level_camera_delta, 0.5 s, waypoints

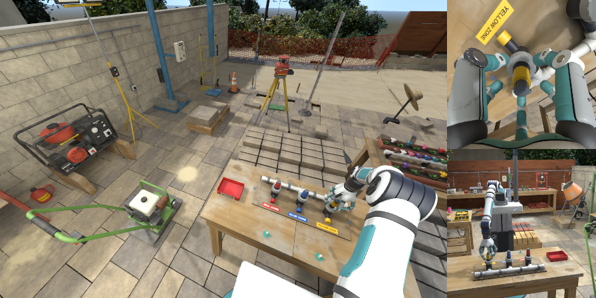R 633 860 464, -1 100 -1, 49 1 87, 70, tips 0 -43 147, 40 -13 147, 25 34 147, -25 35 146, -41 -13 147. Base. Camera 982, 0 69 72, 100 0 0

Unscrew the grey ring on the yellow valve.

R500546499500529499456t500524493i471510489m482476489r518475490l529510489 B500500500
